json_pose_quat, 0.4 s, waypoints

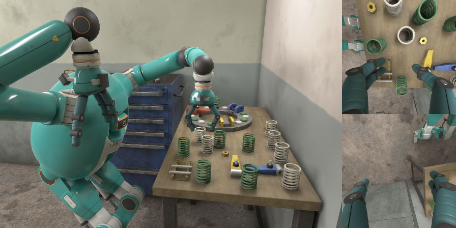R 323 -418 1071, 0 0 -100, 0 100 0, 126, tips 0 -75 146, 12 74 147, -12 74 147. L 513 -16 941, 0 0 -100, 100 9 0, 57, tips 0 38 145, 12 -36 147, -12 -36 147. Base. Camera 668 -900 1287, -29 91 -31, 95 30 -2
{"right": {"position": [0.323, -0.418, 1.071], "rotation": [0.002, 0.000, 1.000, 0.001], "gripper": 0.126, "thumb": [0.000, -0.075, 0.146], "index": [0.012, 0.074, 0.147], "middle": [-0.012, 0.074, 0.147]}, "left": {"position": [0.513, -0.016, 0.941], "rotation": [0.001, 0.673, 0.740, 0.002], "gripper": 0.057, "thumb": [0.000, 0.038, 0.145], "index": [0.012, -0.036, 0.147], "middle": [-0.012, -0.036, 0.147]}, "base": [0.000, 0.000, 0.000]}

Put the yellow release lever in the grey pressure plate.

{"right": {"position": [0.328, -0.418, 1.069], "rotation": [-0.001, -0.001, 1.000, 0.002]}, "left": {"position": [0.518, -0.017, 0.939], "rotation": [-0.002, 0.673, 0.740, 0.000], "thumb": [0.000, 0.038, 0.146], "index": [0.012, -0.037, 0.147], "middle": [-0.012, -0.037, 0.147]}, "base": [0.093, -0.013, -0.003]}
